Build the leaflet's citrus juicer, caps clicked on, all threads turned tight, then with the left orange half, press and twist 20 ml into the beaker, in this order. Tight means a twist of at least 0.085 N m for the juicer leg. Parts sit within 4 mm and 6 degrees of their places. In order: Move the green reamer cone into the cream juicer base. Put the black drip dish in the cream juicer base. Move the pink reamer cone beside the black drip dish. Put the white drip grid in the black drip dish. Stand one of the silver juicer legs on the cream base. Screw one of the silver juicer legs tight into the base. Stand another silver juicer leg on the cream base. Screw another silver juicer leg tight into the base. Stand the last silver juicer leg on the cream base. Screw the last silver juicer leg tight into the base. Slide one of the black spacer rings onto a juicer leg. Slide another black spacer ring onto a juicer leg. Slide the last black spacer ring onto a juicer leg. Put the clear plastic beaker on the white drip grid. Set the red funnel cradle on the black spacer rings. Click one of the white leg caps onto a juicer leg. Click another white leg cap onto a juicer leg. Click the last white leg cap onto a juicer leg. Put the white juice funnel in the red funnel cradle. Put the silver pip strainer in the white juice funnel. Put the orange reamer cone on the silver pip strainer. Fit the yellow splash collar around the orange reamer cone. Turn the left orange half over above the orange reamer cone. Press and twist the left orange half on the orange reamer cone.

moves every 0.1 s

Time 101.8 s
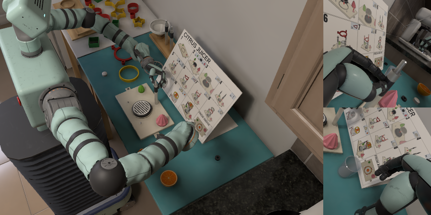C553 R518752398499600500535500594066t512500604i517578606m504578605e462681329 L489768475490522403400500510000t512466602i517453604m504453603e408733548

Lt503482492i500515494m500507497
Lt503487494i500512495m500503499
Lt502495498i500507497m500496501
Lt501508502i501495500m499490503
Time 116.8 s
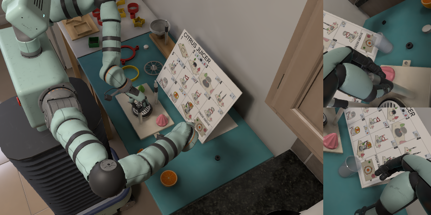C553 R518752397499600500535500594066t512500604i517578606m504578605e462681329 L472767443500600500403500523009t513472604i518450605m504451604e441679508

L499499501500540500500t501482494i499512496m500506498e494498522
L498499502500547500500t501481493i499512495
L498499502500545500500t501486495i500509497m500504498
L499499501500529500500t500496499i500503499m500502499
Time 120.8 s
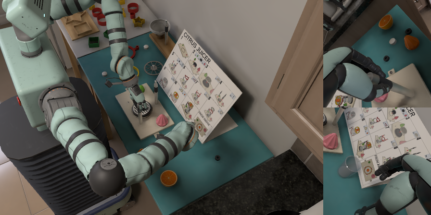C553 R518752398499600500535500594066t512500604i517578606m504578605e462681329 L471767444500600501435500576009t513471604i518449606m503450604e438678517

L499498500499511499500t500501500i500500499m501500500
L498499500500487500500t500501500i500499500m500499500
L499498500500468500500t500501500i500498500m500498500
L499498501499460500500t501502499i500497500m500497499e505521496
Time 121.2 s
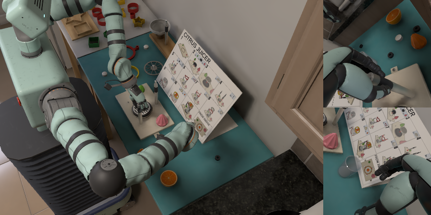C553 R518752398499600500535500594066t512500604i517578606m504578605e462681329 L472767444499600500418499557013t512474604i518447605m503449604e439682518

L499498500499458499500t501500500i500503500m500499501
L499498499500458499500t501489497i500508498m500502500
L499498499501458499500t502478492i499515494m500507498e508499465
L499498499501458499500t504470486i499520491m500510496
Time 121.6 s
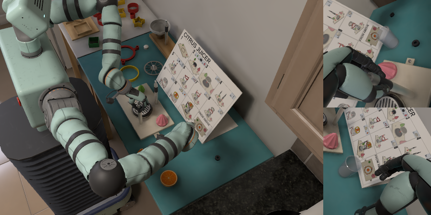C553 R518752397499600500535500594066t512500604i517578606m504578605e462681329 L472767443500600500400500497009t512471603i517450605m503451604e441684509

L500498500500461499500
L500498501500475499500m501507497
L499498502501495500500t505473487m501506497
L499498502501521500500t504475489i503517493m501505498e498501518
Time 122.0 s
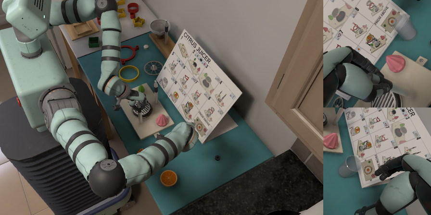C553 R518752397499600500535500594066t512500604i517578606m504578605e462681329 L472767443500600500403500475008t513471604i514449605m503451604e442683499

L499498501500543500500t502478490i503515494m501504498
L499498501500553500500t501480492i501513495m501503499
L499498501500556499500t501483493i498510496e491503540
L499499501500556499500t501485494i498509496m500503498
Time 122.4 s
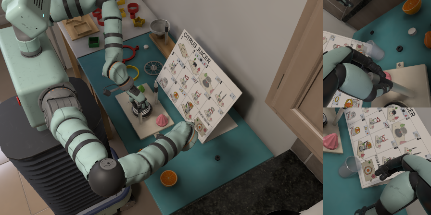C553 R518752398499600500535500594066t512500604i517578606m504578605e462681329 L471767444500600501413499550008t513470604i518449605m503450605e440685516

L498499501499552500500t501489497i499507498m500502499e494476505
L499498500499533500500t500496499i500503499m500501500
Lt500501500i501500500m501500500
L499499500500487500500t500501500i500499500m500499500
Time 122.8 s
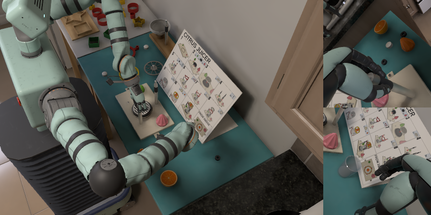C553 R518752397499600500535500594066t512500604i517578606m504578605e462681329 L472767444500600501437500577011t513473604i519449605m504450604e438677517

L499499500500467500500t500501500i500498500m500497500
L499498501499459500500t500501500i500498500m500497500
L499498500499458499500i499500500m500502501e507511483
L499498499500458499500t501489497i499507498m500503499
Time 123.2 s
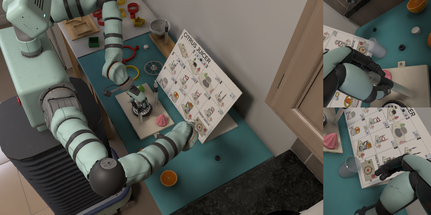C553 R518752398499600500535500594066t512500604i517578606m504578605e462681329 L472767444499600499404500528013t513474604i518447605m503449605e440686517

L499498499501458499500t502478492i499515495m500507498
L499498499501458499500t504470486i499519492m501508496
L500498500500461499500
L500498500500476499500m500508497
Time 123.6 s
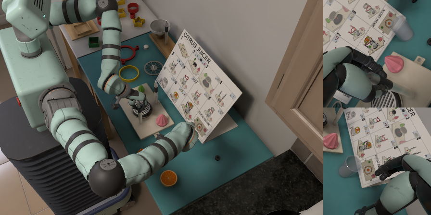C553 R518752397499600500535500594066t512500604i517578606m504578605e462681329 L472767444500600499404500471007t509470603i521452604m504451604e443685502

Lt508474488i496514494m500508497
Lt509478490i496512495m500507497
Lt509481493i497510496m500505498
L499498501t508483494i499510496m500503498
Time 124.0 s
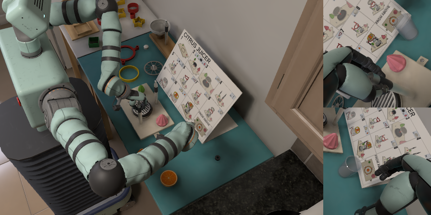C553 R518752398499600500535500594066t512500604i517578606m504578605e462681329 L472767443500600500405500468008t511471604i517449605m503451604e443684500

Lt507486495i500508497m500502499
L500498501500503500500t505488496i500507497m501501499
L500498500500522500500t504489497i500507498e498503520
L499498500500543500500t504488496i499508497
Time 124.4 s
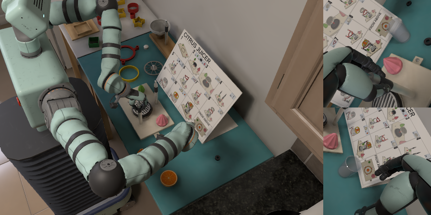C553 R518752397499600500535500594066t512500604i517578606m504578605e462681329 L472767444500600500400500491009t513472604i518449605m504451604e442685504

L499498501500553500500t503484494i499510497m500502499
L499499500500555500500t503483494m500503499e490503540
L498499500500556500500t502482493i499512496
L498499500499553500500t501486495i500510496e494475507
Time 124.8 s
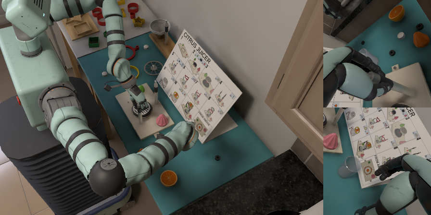C553 R518752398499600500535500594066t512500604i517578606m504578605e462681329 L471767444499600501425499566008t514470604i517448605m503451604e439685520

L498498499498533499500t500496499i500504499m500501500
L498498499499510499500t500501500i500499500m500499500
L498499500500486500500t500501500m500498500
L498499500499468501500t500501500i500498500m500497500
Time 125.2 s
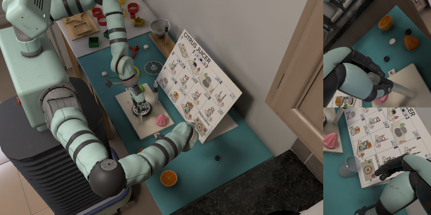C553 R518752397499600500535500594066t512500604i517578606m504578605e462681329 L472767444500600501427499568012t514473604i517447605m503450604e438682520

L499498500499460500500t501502500i500497500m500497500e505520494
L499498499500458499500t499495499i500503499m500500501
L499498499500458499500t500483495i500512497m500504499
L500498499500458499500t502473488i499518493m500509497e508497466
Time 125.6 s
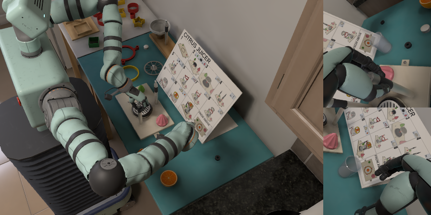C553 R518752398499600500535500594066t512500604i517578606m504578605e462681329 L471767444499600499401499513009t512471604i518449605m503450604e441688515

L500498500501457499500t504471485i499519492m501509496
L500498500501460499500t505472487i499517493
L500498501501476499500t504475488i499516493m501506497
L500498501500495499500t504477490i499514495
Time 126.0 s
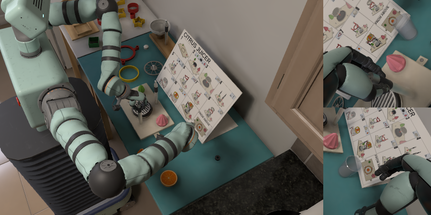C553 R518752397499600500535500594066t512500604i517578606m504578605e462681329 L472767443500600500405500469008t512471604i518450605m504451604e443686501

L499498501500521500500t504480492i499512496m500505498
L499498501500543500500t504482493i499510496m500504498e495510540
L499498501500553500500t504484494i499509497m500504499
L499498501500555499500t503486495i499508497m500503499e489503541
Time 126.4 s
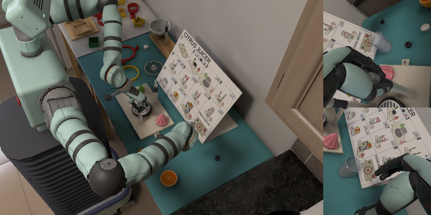C553 R518752398499600500535500594066t512500604i517578606m504578605e462681329 L471767444499600501405499531008t514471604i518449605m503451604e441688515

L499499501500556500500t502487495i499508497m500502499
L498499500500552500500t501491497i499506498m500501499e494475508
L499498500498533499500t500497499i500503499m500501500
L499497499498511500500t500501500i501500500m500499500
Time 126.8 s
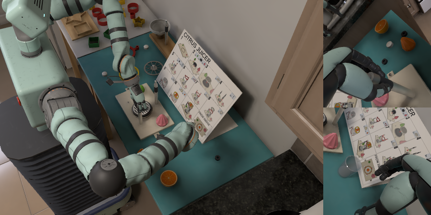C553 R518752398499600500535500594066t512500604i517578606m504578605e462681329 L472767444500600500439500579010t514472604i518448605m503451604e438682520

L498498500500486501500t500501500i501499500
L498499500500467500500t500501500i500498500m500497500
L499498500500459499500t500502500i500497500m500497500
L500498500500458499500t499498500i499503500m500499501e507511483
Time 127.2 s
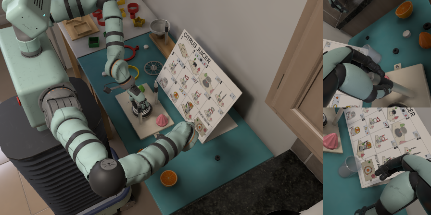C553 R518752398499600500535500594066t512500604i517578606m504578605e462681329 L471767444499600500410499543015t514474604i518446605m503447605e439689521

L500498499500458499500t499494499i499504499m500501500
L499498499500458499500t501482494i499512496m500506498e509497466
L499498500500458499500t503472487i499517493m501509496
L500498501501460499500t505472486i499517492
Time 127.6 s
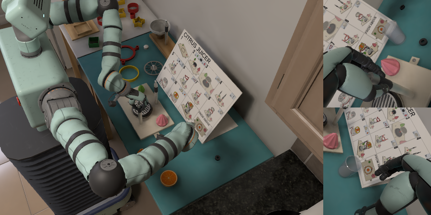C553 R518752397499600500535500594066t512500604i517578606m504578605e462681329 L471767443499600499402499482008t511470604i517449605m504450604e442688508

L500498501501475499500t505473487m501507497
L500498501501495499500t505474488i500517493
L500498501500521499500t505476489i500516494
L499498501500543500500t505477490i499514495m500506498e494510540
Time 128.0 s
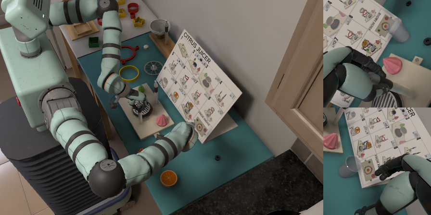C553 R517752397499600500535500594066t512500604i517578606m504578605e462681329 L471767444500600500400500491008t512470604i518450605m504450604e442688506

L499498501500553500500t505479491i498512495m500505498
L499498501500555499500t505481492i499512495e489502539
L498499500500555500500t503483494i500510496m500503499
L498499500499552500500t502488496i500508497m500502499
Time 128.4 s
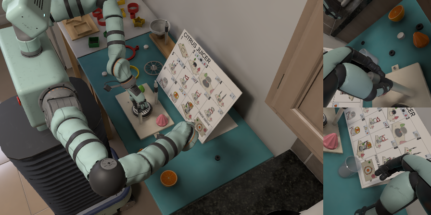C553 R518752398499600500535500594066t512500604i517578606m504578605e462681329 L471767444500600501426499567008t513470604i518448605m503451604e438688521

L499498500498533499500t500496499i500503499m500501500
L499498499499510499500t500501500i499500500m501500500
L498498500500486501500t500501500i499499500m500498500
L498498500500467501500t500501500i500498500m500497500
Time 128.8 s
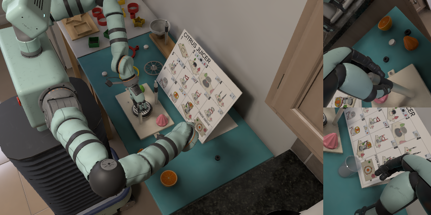C553 R518752398499600500535500594066t512500604i517578606m504578605e462681329 L471767444499600500428499569012t513473604i517447605m504449605e438686523

L499498500500459499500t500502500i500497500m500497500e505518492
L500498500500457499500t500498500i500499500m500499501
L500498500500458499500t501488496i500507498m500503499
L500498500500458499500t502477491i500515495m500507497e509498466
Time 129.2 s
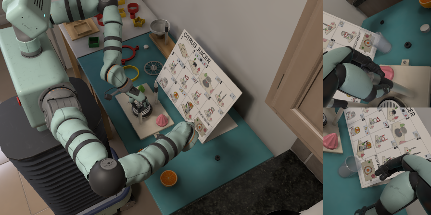C553 R518752398499600500535500594066t512500604i517578606m504578605e462681329 L471767444499600500401499513010t512471604i518448605m504449604e440691516

L500498500500457499500t504470485i499519492m500510496
L500498500501460499500m500507497
L500498500501475499500
L500498501501495499500
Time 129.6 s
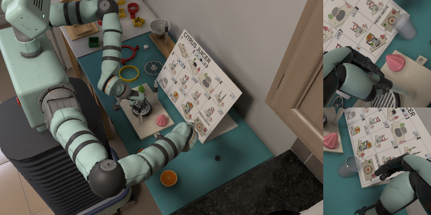C553 R518752397499600500535500594066t512500604i517578606m504578605e462681329 L471767443499600500405499469008t512470604i516449604m503451604e443689503

L500498501500521499500t505474487i501517493
L500498501500543499500t505475488i501516494m501505498e494510540
Re499504498 L500498501500552499500t504477489i500514494m501504498
L500498501500555499500t504478490i499513495
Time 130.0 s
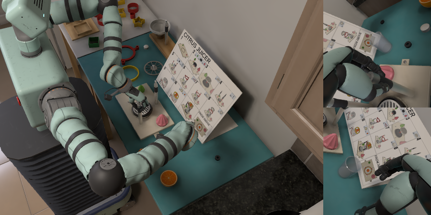C553 R518752398499600500535500594066t512500604i517578606m504578605e462681329 L471767444499600501405499531008t512470604i517448604m503451604e441692516

L499499500500556500500t503480491i499513495e490491527
L499498500499552500500t502485494i500510497m500503499
L499497500498533500500t501495499i500503499m500501500
L499498500499510499500t500501500i500499500m500499500
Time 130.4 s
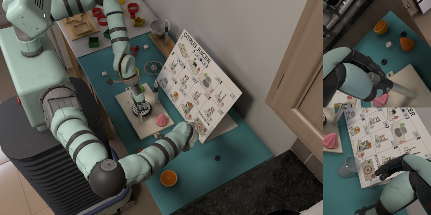C553 R518752398499600500535500594066t512500604i517578606m504578605e462682329 L472767444500600500440500580010t512471604i518448605m503450604e438685523

L498499499500485500500i499498500
L499498500500467500500t500501500i499498500m500498500
L500498500499459499500t501501500i500497500m500497500
L500498500500458499500i500501500m500498501e508508480
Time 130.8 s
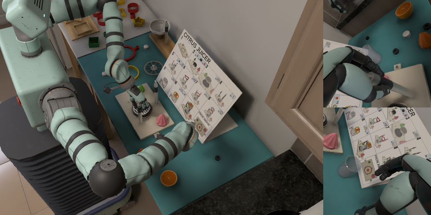C553 R518752398499600500535500594066t512500604i517578606m504578605e462682329 L471767444499600500410500543014t512473604i517445605m503448604e438692523

L499498499500458499500i501503500
L499498499500457499500i500503501m500498501
L500498500500457499500t500501500i500503500e508494463
L500498501501461499500t501496499i500502499m501501499
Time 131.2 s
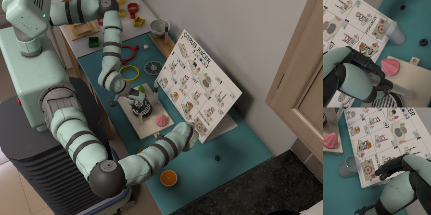C553 R518752398499600500535500594066t512500604i517578606m504578605e462682329 L472767443500600499402499482015t512474604i518448605m503446605e442691509

L499498501501475499500t502484495i500509497m501506498
Lt504473488i499515493m501510496
Lt504471486i499518492m500509496
Lm500508497
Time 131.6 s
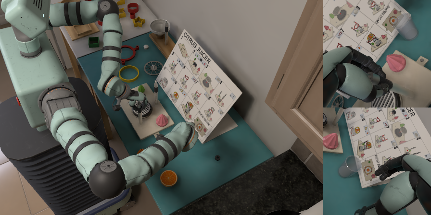C553 R518752397499600500535500594066t512500604i517578606m504578605e462682329 L471767443500600500405500468007t512470603i520451604m504450603e443690503

hold
hold
L500498501500523500500t505476489i495512495m500506498
L500498501500546500500t505478490i495510495
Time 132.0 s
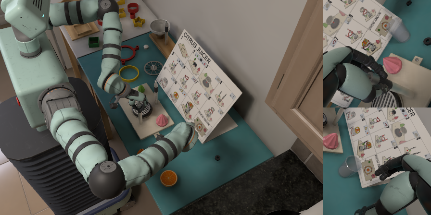C553 R518752397499600500535500594066t512500604i517578606m504578605e462682329 L471767443499600500400499491006t510470603i520452604m503450604e442691507

L500498502500554499500t506481492i496509496m501505498e490509545
L499498502500555499500t506483493i497508496
L499498501500555500500t504484494i498508497m501503498
L499499501499552500500t502489496i499507498m500503499
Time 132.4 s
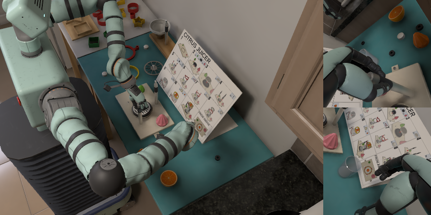C553 R518752398499600500535500594066t512500604i517578606m504578605e462682329 L471767444500600501425499567008t514470603i518449605m503450604e438691523

L499498500499533499500t500496499i500503499m500501500
L499497500499510499500t499501500i501501500m500499500
L499498500500486501500t498501500i501500500
L499499500500468501500t498501500i500499500m500498500
